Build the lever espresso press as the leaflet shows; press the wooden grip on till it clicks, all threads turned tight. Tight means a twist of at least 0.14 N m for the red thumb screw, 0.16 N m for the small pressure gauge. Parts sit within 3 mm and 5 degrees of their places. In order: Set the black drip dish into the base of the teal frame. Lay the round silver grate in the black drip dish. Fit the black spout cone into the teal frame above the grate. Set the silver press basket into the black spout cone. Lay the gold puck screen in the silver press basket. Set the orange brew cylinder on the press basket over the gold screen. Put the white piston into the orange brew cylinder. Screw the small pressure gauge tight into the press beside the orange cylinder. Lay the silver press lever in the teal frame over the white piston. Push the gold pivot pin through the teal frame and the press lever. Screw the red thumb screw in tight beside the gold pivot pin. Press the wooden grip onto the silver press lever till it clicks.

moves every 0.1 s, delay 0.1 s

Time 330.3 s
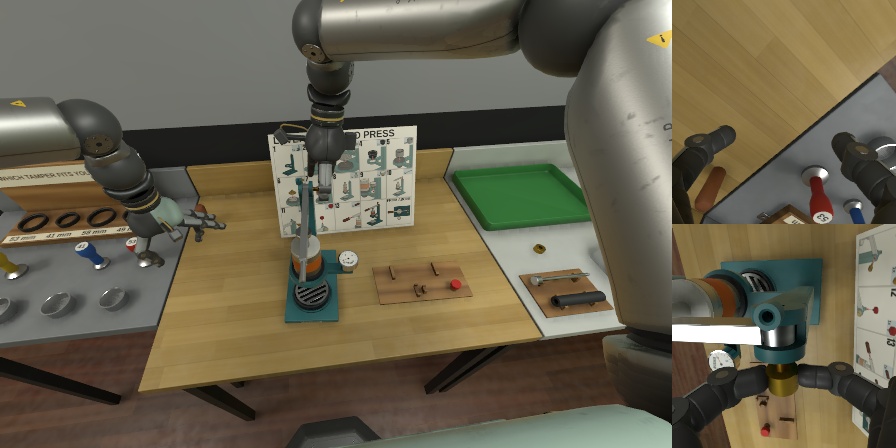C548 R494594357491598483490517598016t500481628i523588640m500515630r477589640e555510315 L412624339499600502431501427074t500547645i523398629m500455646r477399631e381523276

R502498498500501494500i500498501
R502497498500501493500i500499500r500499500
R501497498500501492500r500496502
R502497499500501491500i500498501r500494503
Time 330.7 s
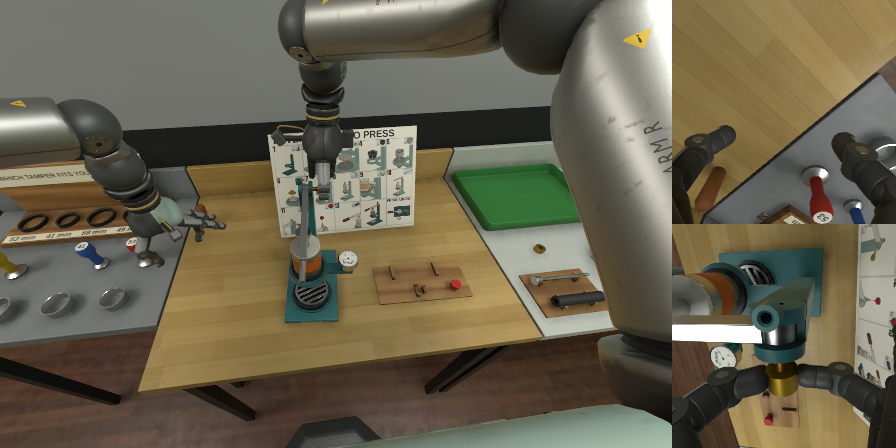C548 R495594357498598482492517598016t500481629i523585642m500515630r477587641e548509314 L412624339499600502431501427074t500547645i523398629m500455646r477399631e381523276

R502498499501501494500i500496502r500494503
hold
R503499498500500500500r500496502
Ri500497501
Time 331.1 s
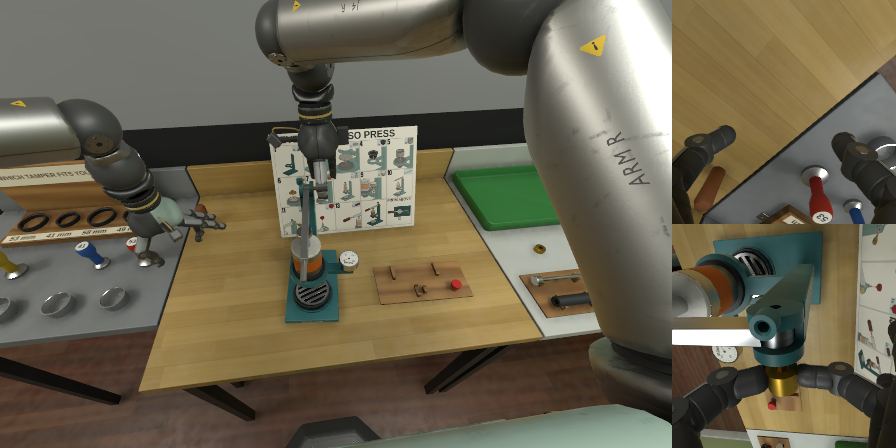C548 R495593357507598483495517598016t500481629i523582643m500515630r477581644e541509312 L412624339499600502432501427074t500547645i523398629m500455646r477399631e381523276

hold
R500499498
R499499498i500498501r500499500
R498499498
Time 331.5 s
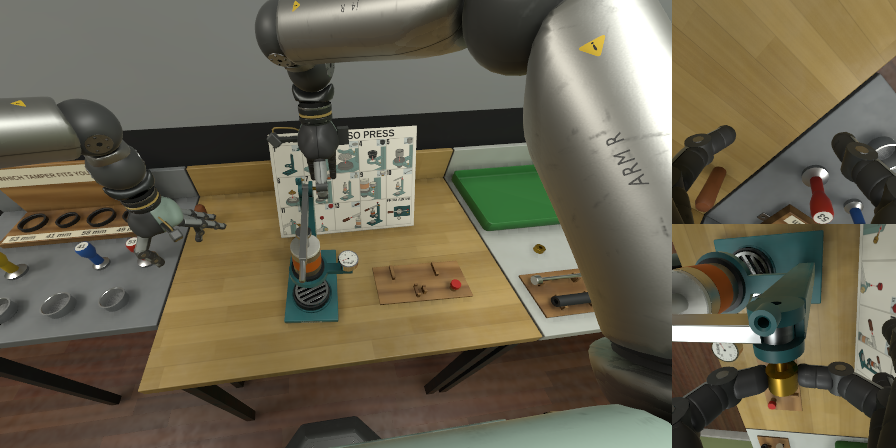C548 R495593357507598483495518598016t500481629i523579645m500515630r477579645e540509312 L412624339499600502431501427074t500547645i523398629m500455646r477399631e381523276

R498499498
R497499498
R497500498
R496500498
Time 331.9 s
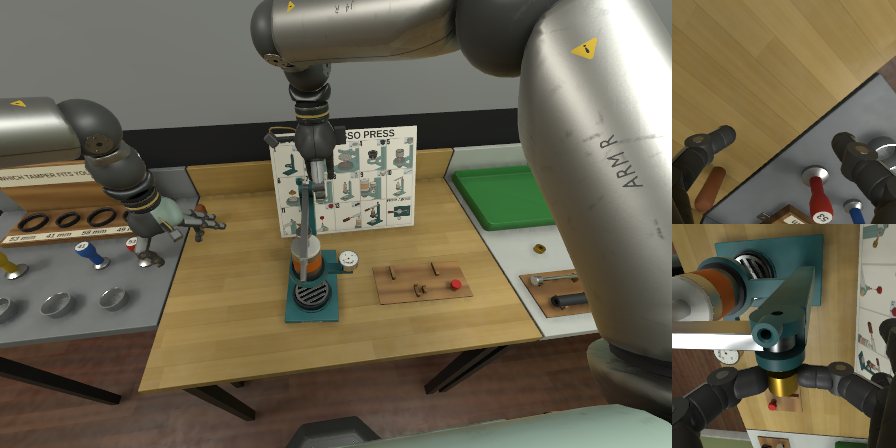C548 R493593356507598483495518598016t500481629i523578645m500515630r477578645e539509311 L412624339499600502431501427074t500547645i523398629m500455646r477399631e381523276

R496499498
R497499498
hold
hold
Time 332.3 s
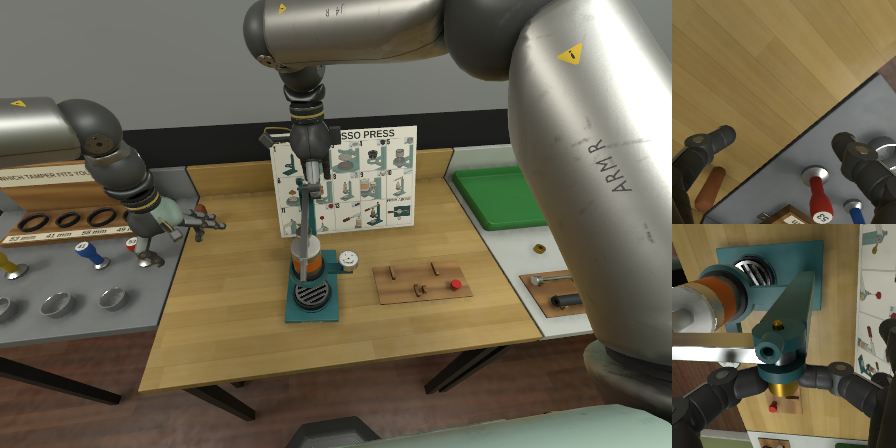C548 R491593356507598483495518598016t500481629i523578645m500515630r477578645e537510311 L412624339499600502431501427074t500547645i523398629m500455646r477399631e381523276

R500499499
hold
hold
Rt500505498m500492497
